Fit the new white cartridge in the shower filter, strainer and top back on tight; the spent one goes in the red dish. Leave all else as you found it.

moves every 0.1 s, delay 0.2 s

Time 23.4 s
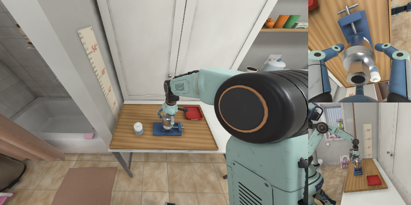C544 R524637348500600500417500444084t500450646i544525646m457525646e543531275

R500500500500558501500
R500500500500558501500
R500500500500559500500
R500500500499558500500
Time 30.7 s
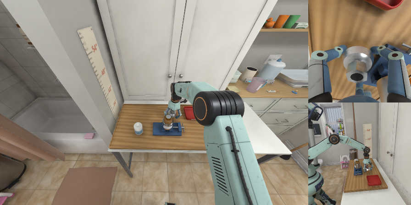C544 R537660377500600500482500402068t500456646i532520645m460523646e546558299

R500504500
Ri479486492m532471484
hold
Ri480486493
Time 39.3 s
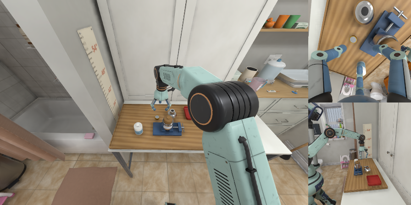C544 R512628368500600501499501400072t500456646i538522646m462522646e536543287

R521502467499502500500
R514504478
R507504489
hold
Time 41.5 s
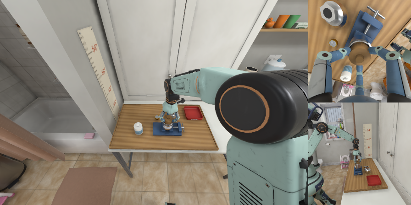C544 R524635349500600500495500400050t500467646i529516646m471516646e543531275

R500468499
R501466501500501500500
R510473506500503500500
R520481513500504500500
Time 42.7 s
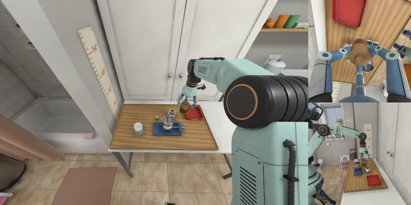C544 R555622368500600499471499404050t500467646i529516646m471517646e554537282

R541524527501509500500
R538527524500508500500
R527526517500506499500
R515522510501504499500
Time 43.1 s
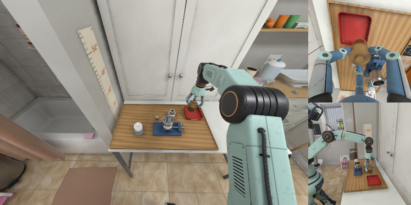C544 R574632380500600500458500409050t500467646i529516646m471517646e562550294

R506512504
R501503501
hold
hold
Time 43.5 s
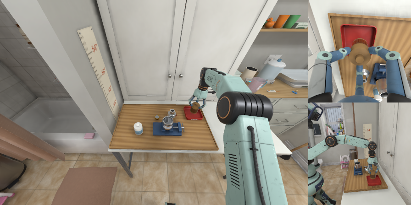C544 R580640384500600500453500412050t500467646i529516646m471517646e566560299

R500505501
R501512501
R501518501i480491492
R501520501
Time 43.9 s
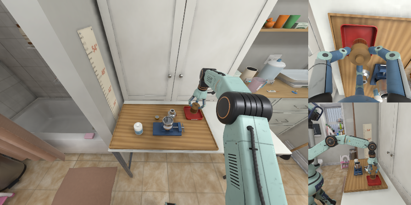C544 R580640384501600500453500412050t500467646i529516646m471517646e566560299

R500517501
R500511500
R500505500
hold
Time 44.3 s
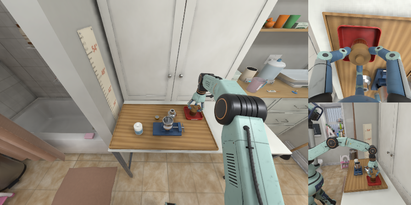C544 R580649384501600500453500412050t500467646i528516646m471517646e566563301

hold
Rt500507498i490495497m511494497
Rt500501500i499500500m501500500
R500500500500501500500t500498500i502501500m498501500
R500499500t500496500i503502500m497502500
R499496500t500490500i508505500m492505500
R499491500t500490500i509505500m492505500
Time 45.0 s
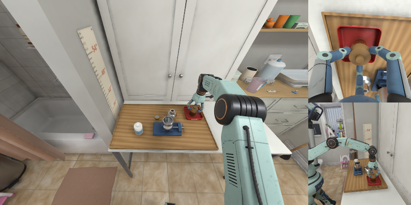C544 R580650384501600500453500412053t500466646i530517646m470517646e566564301

R500485500t500493500i506504500
R499480499m497501500
R489480495500498500500
R477481491500495500500
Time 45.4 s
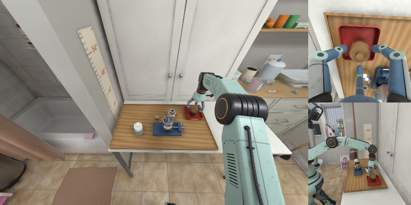C544 R580647384501600500453501412070t500457646i537521646m463522646e566562301

R465483487500492500500
R455487484499490500500
R452491482499489500500
R451492482500489500500
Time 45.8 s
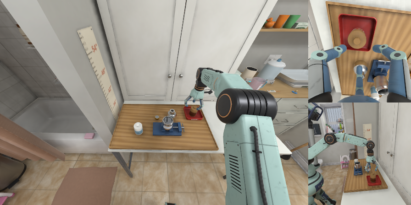C544 R571638381501600501459501409073t500456646i538522646m461522646e561554296

R451493481500489500500
R451495481499489501500
R450497482499489501500
R451497482500489500500
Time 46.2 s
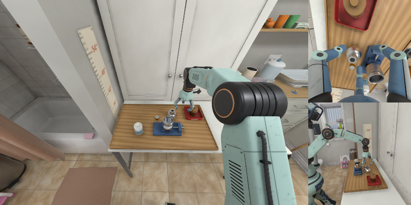C544 R550634373501600501475501403073t500456646i538522646m461522646e552544289

R450497482500489500500
R450498482499489501500
R451500482499489501500
R451501482500489500500
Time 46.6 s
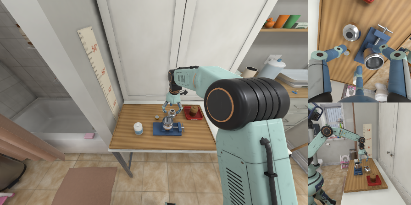C544 R528633365501600501491501400073t500456646i538522646m461522646e543539284

R450501481500489500500
R451502481500490501500
R451504482500490501500
R451505482499489500500
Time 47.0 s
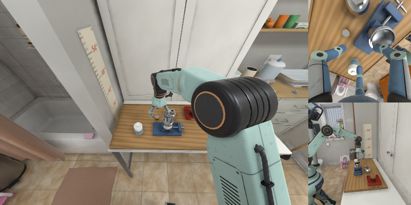C544 R506633357501600501508501400073t500456646i538522646m461522646e535537281

R451508482499489500500
R455511484500490501500
R466514488500492501500
R481513493500496501500
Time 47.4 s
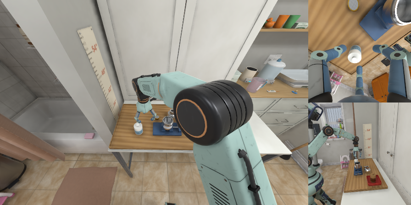C544 R485635349501600500524500403073t500456646i538522646m461522646e525539279

R492509496500498501500
hold
hold
hold
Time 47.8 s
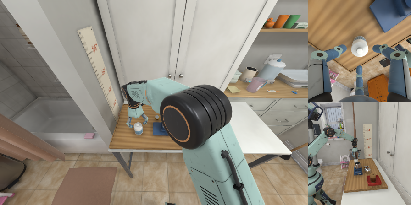C544 R474640345500600500532500405073t500456646i538522646m461522646e520542279

R500504500t500505500i496497500m504498500
R500510500
R500518500m504498500
R500522500t500504500i496498500m504498500
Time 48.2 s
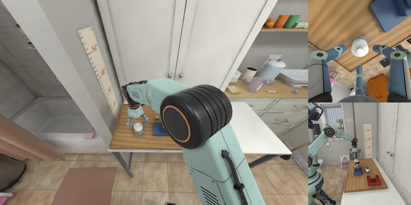C544 R474641345500600500532500405071t500456646i538522646m462522646e520542279

R500519500t500504500i496498500m504498500
R500513500t500504500i496498500m504498500
R501507500t500504500i496498500m504498500
Rt500504500i496498500m504498500
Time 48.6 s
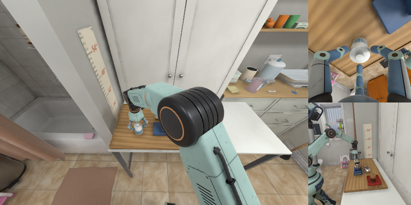C544 R474648344500600500532500405061t500461646i533519646m466519646e519545281

R500500500t500504500i496498500m500500501
Rt500499500i496498500
Rt500503499i496497499m506497498
Rt500510497i489493496m515491495
R500499500t500517495i482489492m522487491
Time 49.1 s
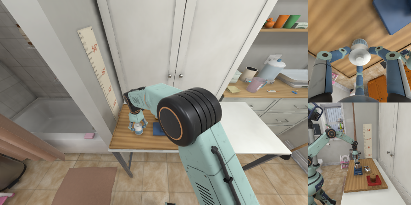C544 R474651345500600500532500405053t500466647i529517646m468518647e518546282

R500496500t500517494i480489491m521488491
R500490500
R502478500i480490492
R506467500500501500500t500516495m520487492
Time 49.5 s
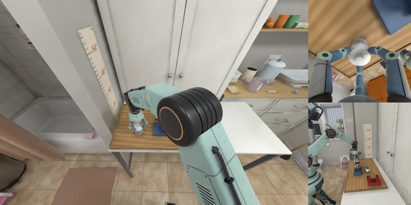C544 R474650344500600500532500405050t500467646i528516646m471517646e519545282

R514459501500503500500
R522457502500505500500
R530461502500507500500
R536466502499508499500
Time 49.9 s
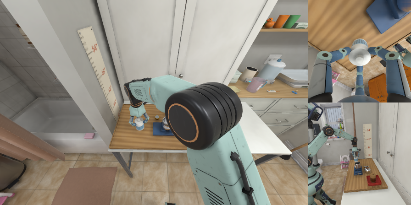C544 R479635345500600501529501404050t500467646i528516646m471517646e522540278

R541473503499509499500
R544478504500510500500
R547483504500510500500
R548487504500510499500
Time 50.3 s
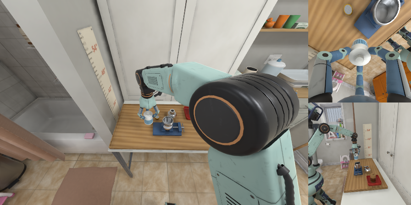C544 R492622346500600500519500402050t500467646i528516646m471517646e532532273

R548493505500511499500
R545498504499510500500
R535504503500508500500
R521507502500505499500
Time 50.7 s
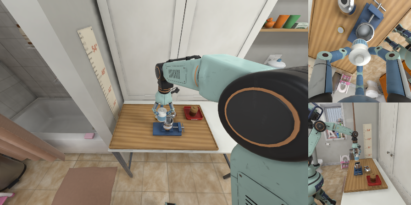C544 R516617348500600501501501400050t500467646i528516646m471517646e541527269

R509505501
hold
R500500500
hold
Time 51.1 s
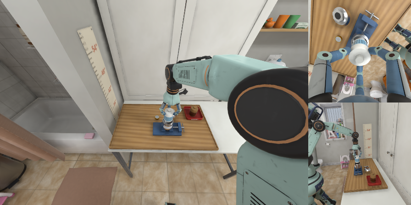C544 R524619349500600500494500400050t500467646i528516646m471517646e545527269

R500501500m519486492
R500505500
R501511500
R501514500
R500517500
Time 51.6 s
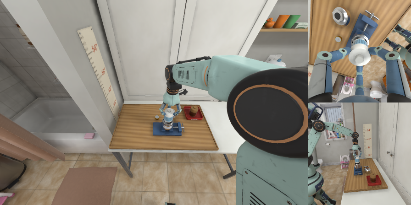C544 R524620349501600500494500400050t500467646i527516646m470517646e544527269

R500524500
R500530500
R500526500
R500516500
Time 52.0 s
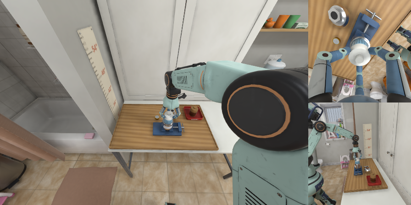C544 R524628349501600500495500400050t500467646i527516646m470517646e544529272

R500508499
hold
hold
hold
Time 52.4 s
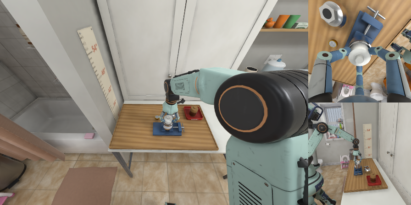C544 R524636349501600500495500400050t500467646i527516646m470517646e543531275

Rt500508498i490494497m511493497
R500499500500501500500t500499500i499500500m501500500
Rt500498500i502501500m498501500
R500499501t500496500i503502500m497502500
R500495501t500490500i510506500m491505500
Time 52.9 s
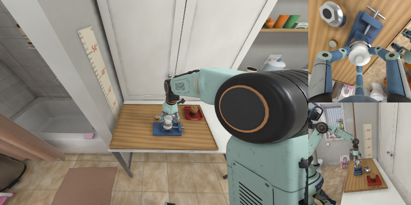C544 R524636349501600500494500400050t500467646i527516646m470517647e543531275

R500491500t500485500i515509500m487508500
R500485499t500488500i512507500m490506500
R500479500
R497473504i502501500m499501500
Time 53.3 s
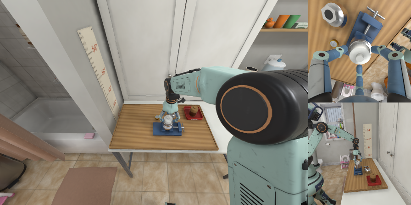C544 R524634349501600501494501400070t500456646i536521646m462522647e544530274

R494471509
R489478517500499500500
R484490525500497500500
R480506531499497500500
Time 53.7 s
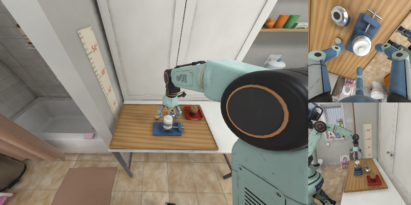C544 R523623351501600501494501400084t500450646i543525646m457525647e544529272

R479519533500497500500
R480530531500497500500
R482536527501497500500
R486540521
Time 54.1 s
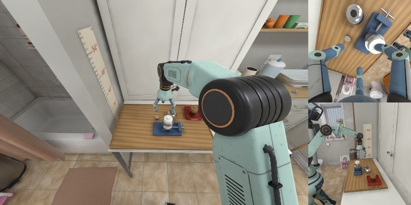C544 R516623361501600500497500400084t500450646i543525646m457525647e539538283

R490543516501499501500
R493546512
R495544509501499500500
R497534505
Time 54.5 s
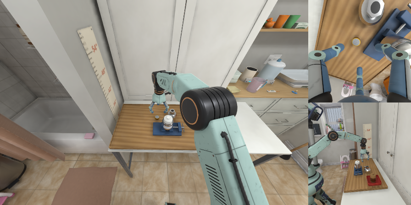C544 R509641373501600500501500400084t500450646i543525646m457525647e533553293

R499523501
R500511500
hold
R500500500
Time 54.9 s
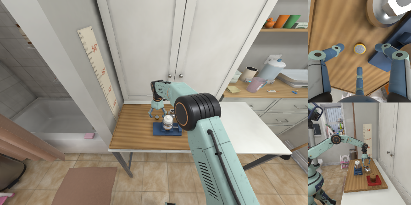C544 R507656375501600500502500400084t500450646i543525646m457525647e532561298

hold
R500501500t500506500i495497500m505497500
R501504500t500512500i490494500m510494500
R501508500t500512500i490494500m510494500
R500514501t500512500i490494500m511494500
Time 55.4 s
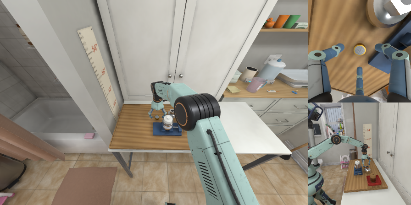C544 R507657375501600501502501400082t500451646i542525646m457525647e531561298

R500518501t500512500i490494500m511494500
R500515500t500512500i490494500m511494500
R500510500t500512500i490494500m511494500
R500505500t500501500i498499500m502499499
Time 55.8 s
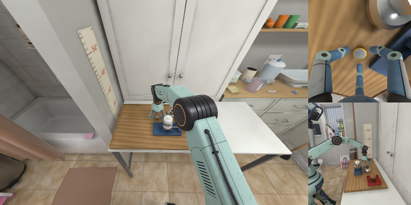C544 R507663375501600500502500400053t500466646i530518647m470517647e531564300

Rt500504499i494496498m507496498
Rt500507497i491495496m510494495
Rt500511496i488493495m513492495
R500499500
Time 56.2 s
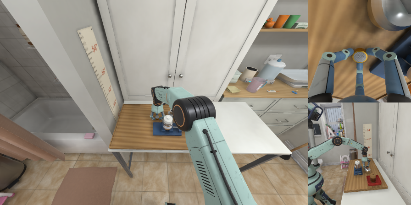C544 R507666375501600500502500400036t500474646i523514646m478513646e531565300

R500496500i489493495
R500490500i488493495m511493495
R500478500m512493495
R501465499
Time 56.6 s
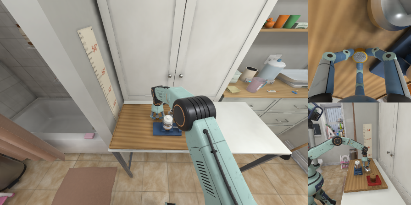C544 R507665375501600501502501400032t500476646i522512646m480512646e531565300

R503455496
R505452491499501500500t500510496i488494495
R509452485
R513455479499502500500
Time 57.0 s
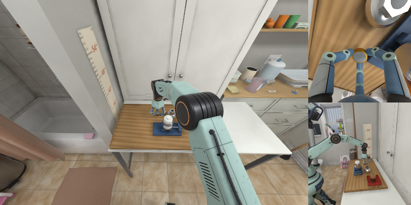C544 R508651375501600501502501400032t500476646i521512646m480512646e532557296

R517461472500502500500
R521468467500503500500
R524477462499503500500
R524487461499503500500
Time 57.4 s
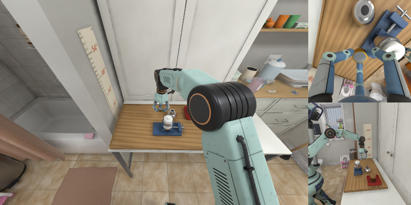C544 R512633368500600501499501400032t500476646i521512646m480512646e537542286

R518498471
R512506482499501499500
R505507493
hold
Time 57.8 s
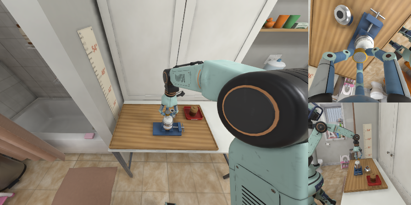C544 R522625352500600501495501400032t500476646i521512646m480512646e543529272

R500500500499500500500
hold
hold
R500507500
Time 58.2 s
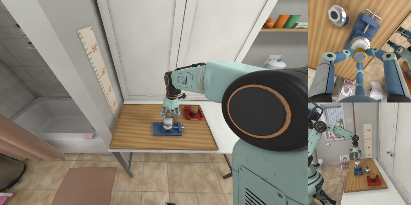C544 R524627349501600500495500400032t500476646i521512646m480512646e544528271

R500512500
R500513500
R500511500
R500507500
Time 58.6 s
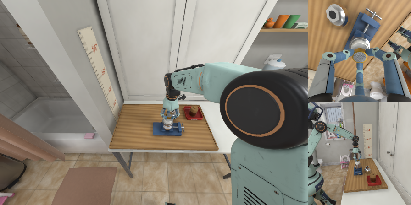C544 R524629349501600500495500400032t500476646i521512646m480512646e544529273

Rm512492494
hold
hold
R500501500500501500500t500505499i494497498m506496498
Rt500501500i499500500m500500501
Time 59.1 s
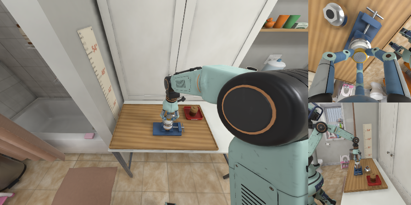C544 R524632349501600500495500400032t500476646i521512646m480512646e544530274

R500500500t500498500i502501500m498501500
R500499500t500496500i503502500m496502500
R500497501t500489500i509505500m490506500
R500494500t500476500i520512500m478512500
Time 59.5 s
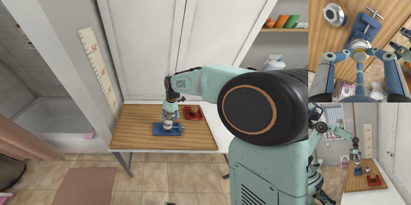C544 R524632349500600500494500400034t500475646i523513646m479513646e544530274

R500491500t500473500i523513500m476514500
R500487501500501500500t500481500i517510500m482510500
R503485509i509505500
R508487519500502500500
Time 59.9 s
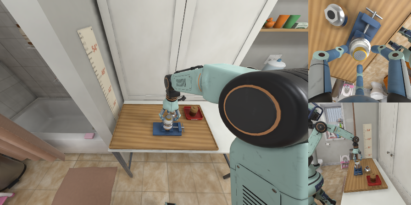C544 R524630349501600500494500400075t500453647i539523646m461523647e544529273

R513493531500504500500
R517499540500505500500
R518509543500505500500
R517518540501505500500
